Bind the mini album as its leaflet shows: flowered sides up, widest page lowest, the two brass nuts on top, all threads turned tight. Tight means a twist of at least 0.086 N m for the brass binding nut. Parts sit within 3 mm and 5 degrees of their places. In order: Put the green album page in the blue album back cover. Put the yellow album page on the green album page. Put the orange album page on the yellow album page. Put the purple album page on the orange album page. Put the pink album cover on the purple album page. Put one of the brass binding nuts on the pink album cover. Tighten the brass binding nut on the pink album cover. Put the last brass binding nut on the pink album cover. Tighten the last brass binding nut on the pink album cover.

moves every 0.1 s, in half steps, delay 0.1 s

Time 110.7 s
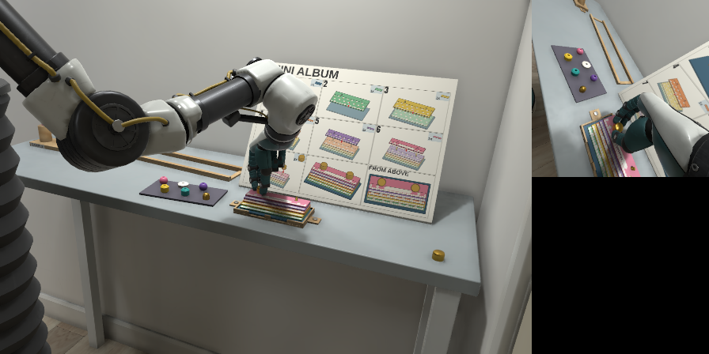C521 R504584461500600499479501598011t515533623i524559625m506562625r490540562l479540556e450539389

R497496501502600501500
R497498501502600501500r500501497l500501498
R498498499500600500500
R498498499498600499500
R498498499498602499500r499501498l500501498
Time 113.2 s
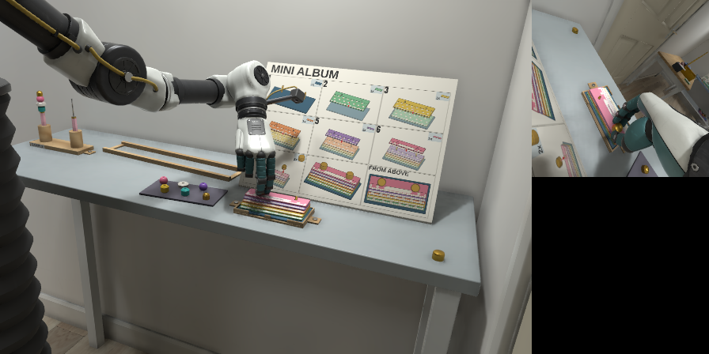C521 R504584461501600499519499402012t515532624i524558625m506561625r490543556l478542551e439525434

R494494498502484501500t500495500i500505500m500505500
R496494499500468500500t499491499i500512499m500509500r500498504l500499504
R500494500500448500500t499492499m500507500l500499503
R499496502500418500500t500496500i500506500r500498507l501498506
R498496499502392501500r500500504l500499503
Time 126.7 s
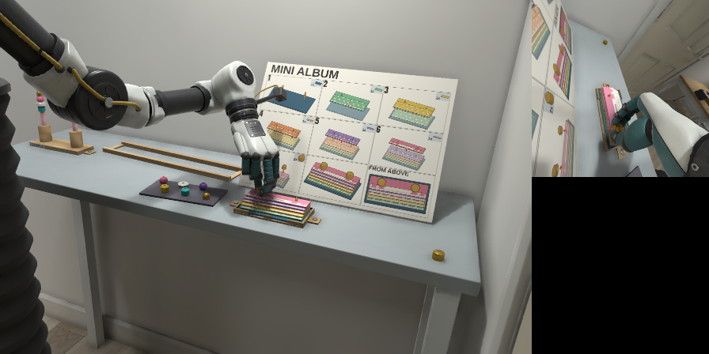C521 R504584461501600500542500409010t516533624i525556625m506560625r490543556l478542551e433534428

R494498498499536502500
hold
hold
R494498498
Rt501510497i498496499
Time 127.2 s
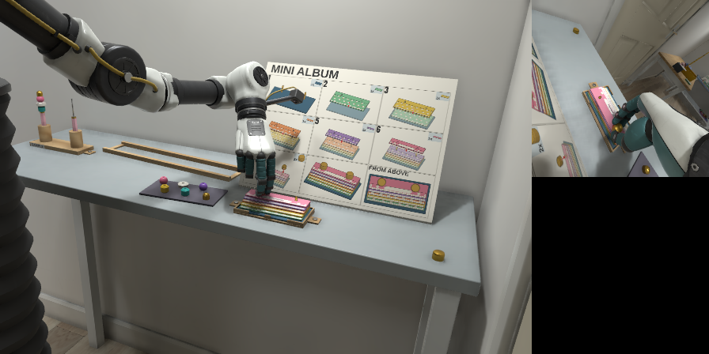C521 R504584461501600499519499402011t516532624i524556625m506560625r490543556l478542551e439525434

R494498498t501505499i499498499m500498499
R493496497501496503500t500499500i500501500m500501500
R492496499501492503500t500498500i500503500m500503500
R494496500500488500500t500496500i500504500m500505500
R496496500500474500500t499490499i500514499m500510500r500499502l500499501
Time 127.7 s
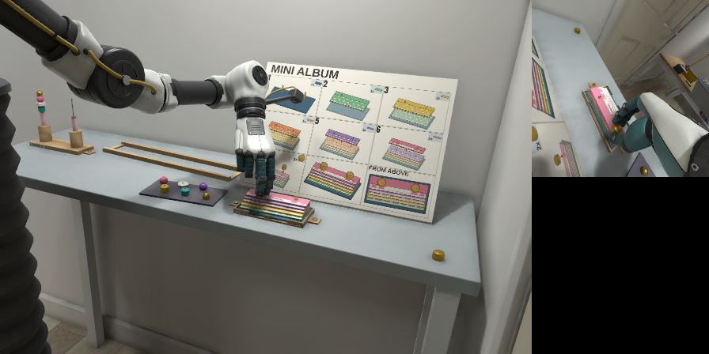C521 R504584461500600499522499402016t516529625i524559626m506562625r490543556l478542551e438526433

R497492501500456500500t499490499i500514499m500508500r500498506l500499503
R498494499502426501500t499495500i499510500m500505500r500499505l500499503
R498496499502398501500t499500500i499502500r500499503l501498506
R498496499500382500500t500503500r500498504
R498496499501376498500i500498500l500500503
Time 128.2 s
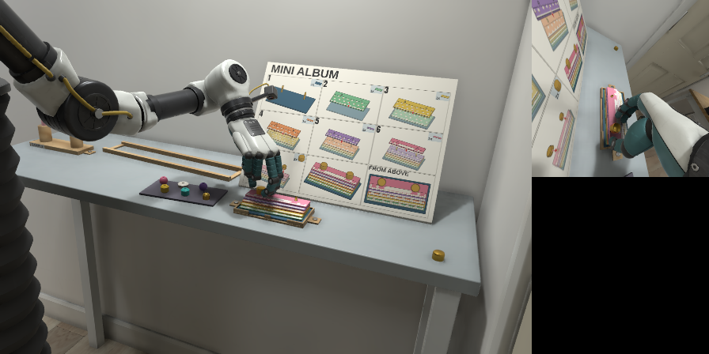C521 R504584461499600500571501429034t515522624i524572625m506570625r490541561l478539556e430538424

R498496499501374498500l500500502
R498496499501372498500r500500502
R500494500501374498500
R500496500500374500500r500501501
R499496502502378501500r500501501
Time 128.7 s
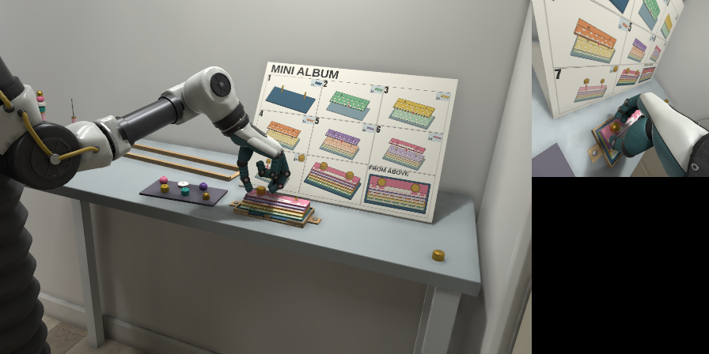C521 R504583460500600499593501537032t515523624i524570625m506570625r490540565l478539559e424551398

R499496502502382501500
R499496502502384501500
R499496502502384501500
R499496502501384503500
R499496502501386503500
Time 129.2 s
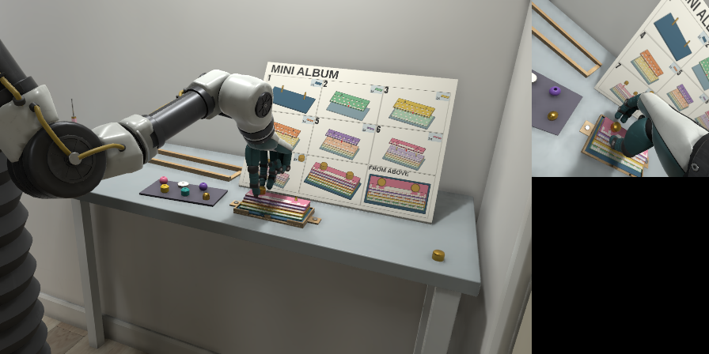C521 R504584461501600499530501595032t515523624i524570625m506570625r490540566l478539559e438547385

R499494502501384503500
R497494501500386504500
R497492501500388504500
R497494503501404503500
R497494503501422503500
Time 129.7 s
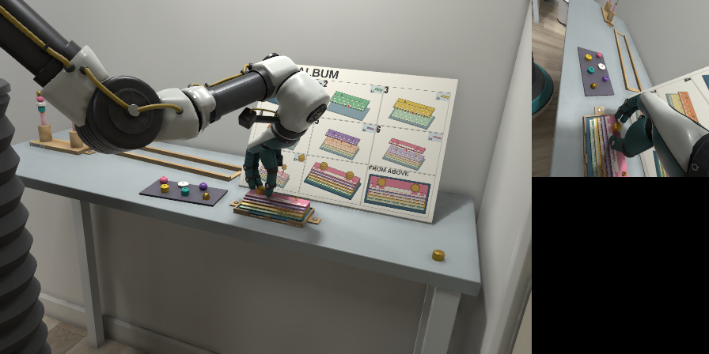C521 R504584461501600500434501575032t515523624i524570625m506570625r490540566l478539559e456531402

R496496500499432502500
R496496499499440502500
R494496500500458500500
hold
hold
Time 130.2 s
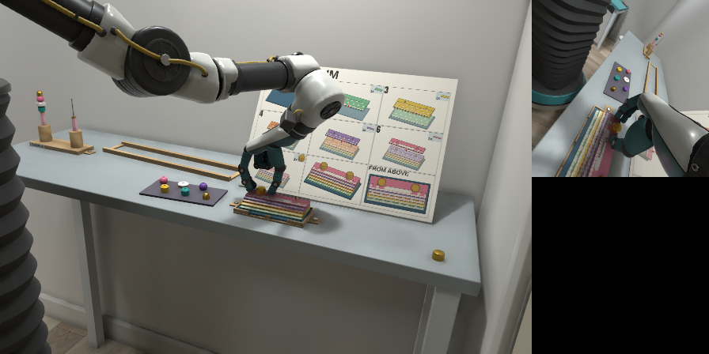C521 R504584461500600500409500542032t515523624i524570625m506570625r490540566l478539559e461519417

R497494497
hold
hold
R496496499500502500500t500504500i500496500m500495500
hold
R496496499500504500500t500504500i500496500m500495500
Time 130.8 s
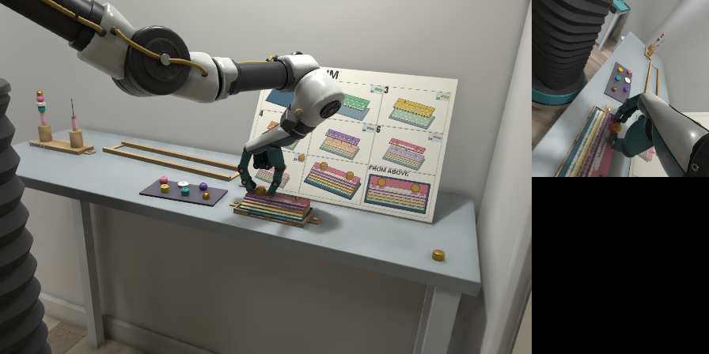C521 R504584461500600500409500542030t515524624i524570625m506570625r490540566l478539559e461519417

R496496499500504500500t500504500i500496500m500495500
R496496499500506500500i500496500m500495500
R496496499500506500500t500503500i500496500m500495500
R496496499500508500500t500503500i500495500m500495500
R496496499500510500500t500504500i500495500m500500499
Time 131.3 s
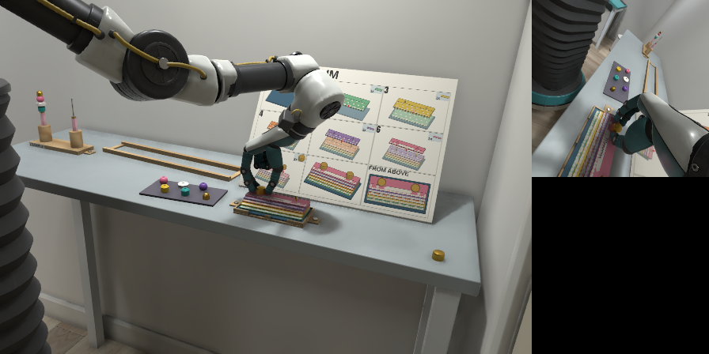C521 R504584461500600500411500546017t515530624i524563625m506562625r490540566l478539559e460520416

R496498499500514500500t500499500i500495500m500501499
R496498499500522500500t500501500i500499500m500498500
R496498499501536498500t501506498i499498499m500495499r500500499
R496498499501552498500t501508498r500500497l501500497
R496498499500572500500t501506499
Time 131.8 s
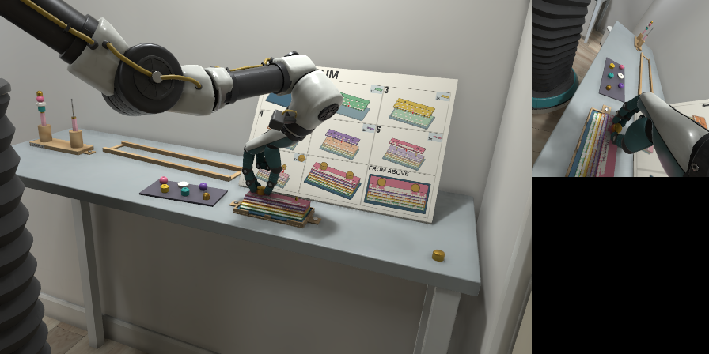C521 R504584461500600500420500560014t515530624i524559626m507560626r490540566l478539559e459526410

R496498499500588500500t501506499r500500497
R496498499500598500500t501507498i500497499m499496498r500500497l501501498
R496498499503600499500t501508498m499495498l501501498
R497498501503600499500t501509498i499496499m500494498r500500497l500501498
R497498501501600498500t502510497i499495498m500493497r500500497l500500498
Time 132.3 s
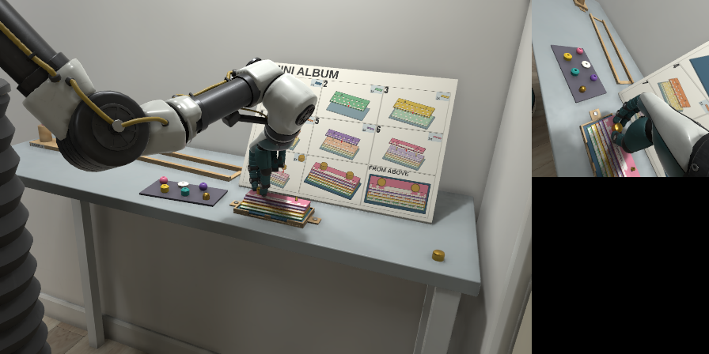C521 R504584461500600499479501598012t515532624i524559625m506560625r490540561l479540555e450539389

R497498501500600500500l500500498
R497498501501602498500r500501497l500501498
R497498501501602498500l500501498
R497498501499602497500
R498498499498600499500
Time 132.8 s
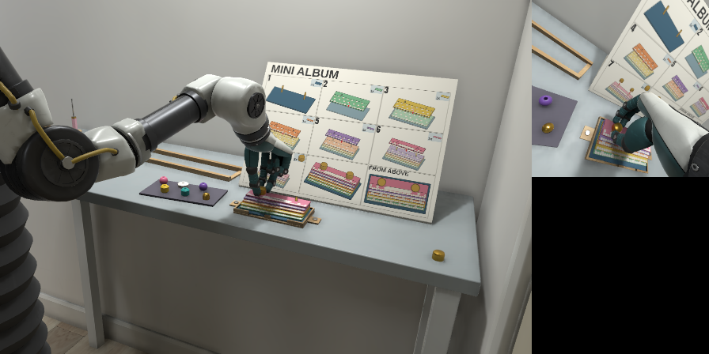C521 R504584461500600500559500581012t515532624i524559625m506560625r490541557l479541552e433549387

R498498499498600499500r499501499l500501499
R498498499498602499500
R497498501498602499500
R497498501498600499500t500509498m500494498r500502499
R498498499498600499500t500507498i499496499m500495498
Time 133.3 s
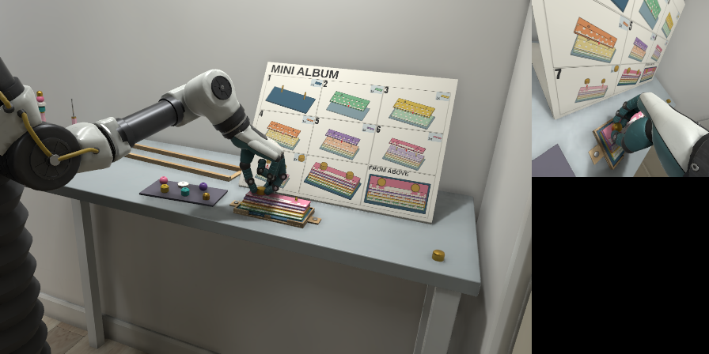C521 R504584461499600501600501509012t516532624i524559625m506560625r490542556l478542551e422550404

R498498499498602499500t500509498m500494498
R496498499498602499500t501508498m500495498
R496498499498600499500t501506498i499498499
R496498499500600500500t502506498
R496498499500600500500r500500501l500500501
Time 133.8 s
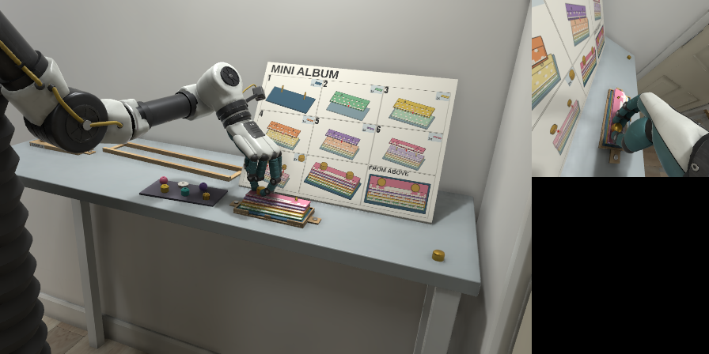C521 R504584461500600500573500431012t514532624i524559625m507560625r490543555l478542551e428540422

R496496499500594500500
R496496499500562500500
R496496499500528500500
hold
hold
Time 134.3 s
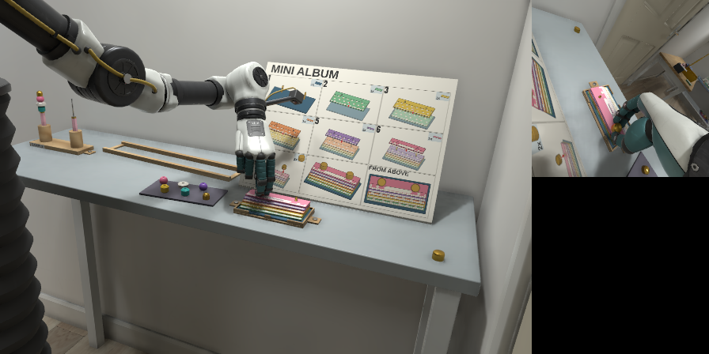C521 R504585461500600500519500402013t514531624i524559625m507559625r490543557l478542551e439526434

Rt503509498i499497500
Rt502505499i500498500m500498499
R496494499500496500500t500499500i500500499m500499500
R496494499500494500500t500498500i500503500m500502500
R496492500500490500500t500496500i500505500m500504500
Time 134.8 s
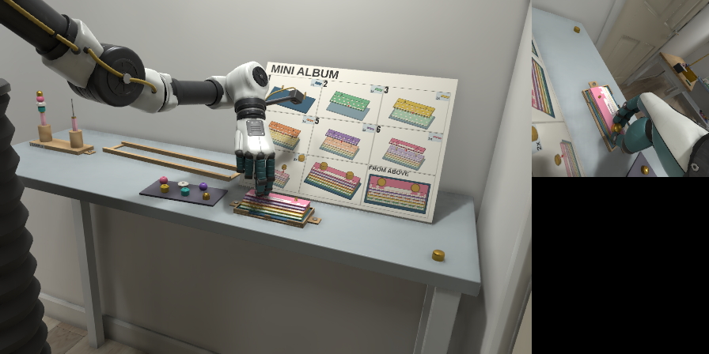C521 R504584461500600500522500402015t514529624i524560625m507559625r490543557l478542551e438526433

R497492501500480500500t500493500i500509501m500511500r500499502l500499501
R498492499500462500500i500508500r500497504l501497503
R498496499500434500500t501497500r500499503l500499503
R498496499501404498500m499502500r500497504l501499506
R496496499501386498500r500498504
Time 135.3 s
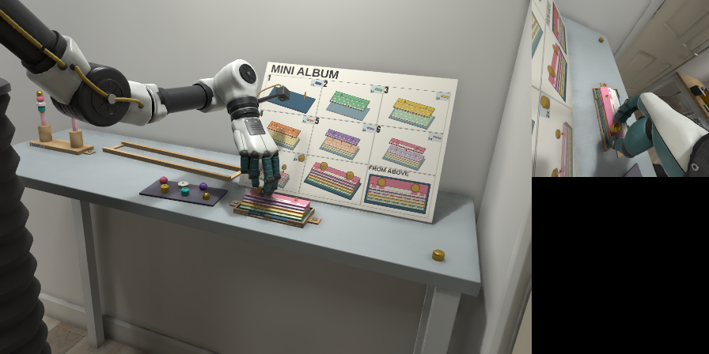C521 R504584461499600500552500415031t514523624i524570625m507570625r490541560l478540554e434533429

R497494497500376500500l501499504
R498494499500374500500r500500502
R498496499501372498500r500500502
R498498499501374498500l500500501
R498498499501374498500r500501501
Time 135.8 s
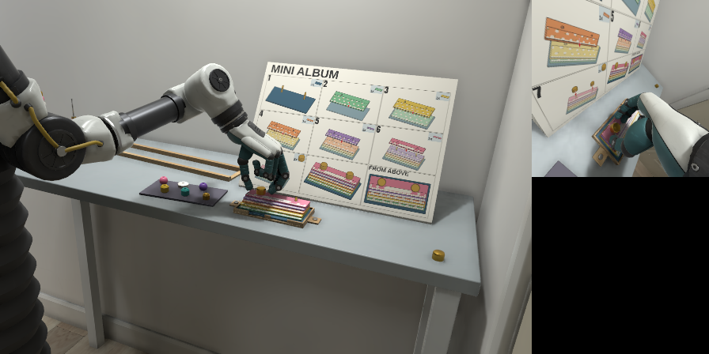C521 R504583461500600500600501502031t515524624i524570625m506570625r490539565l479539559e422548408

R499496502500376500500r500501501
R499496502502380501500
R499496502502384501500
R499498502501384503500
R499496502501386503500
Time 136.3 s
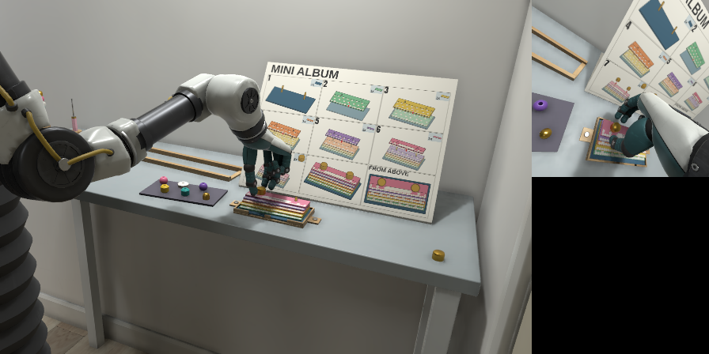C521 R504583461501600499551500586031t515524624i524570625m506570625r490540566l479539560e433549388

R499494502501386503500
R498494499501386503500
R499494502501384503500
R497496501501386503500
R497494503500400504500
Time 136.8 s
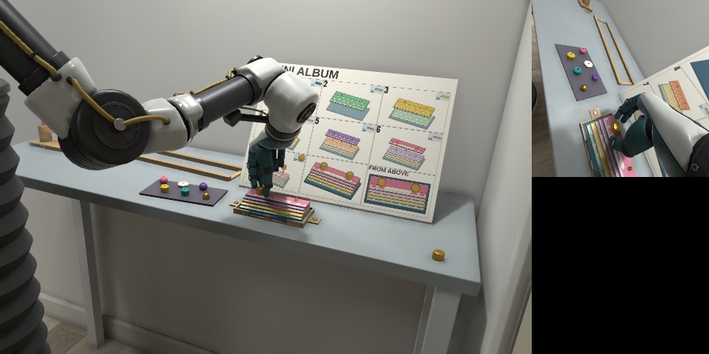C521 R504584461502600500450501586031t515524624i524570625m506570625r490540566l479539560e454535396

R496494500499420504500
R496496500499434502500
R496498499500438500500
R496498499500452500500
R496498499
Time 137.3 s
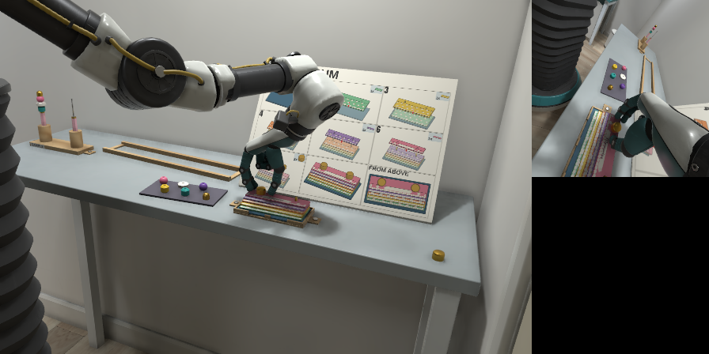C521 R504584461500600501411500545031t515524624i524570625m506570625r490540566l479539560e461519416

R494500498498494499500
hold
hold
R496496499500500500500t500504500i500496500m500495500
hold
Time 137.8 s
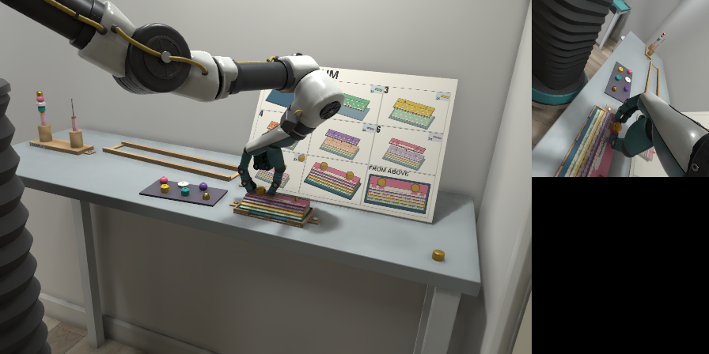C521 R504584461500600500409500542030t515524624i524569625m506569625r490540566l479539560e461518418

hold
Rt500504500i500496500m500495500
Rm500495500
Rt500504500i500496500
Rt500504500i500496500m500495500
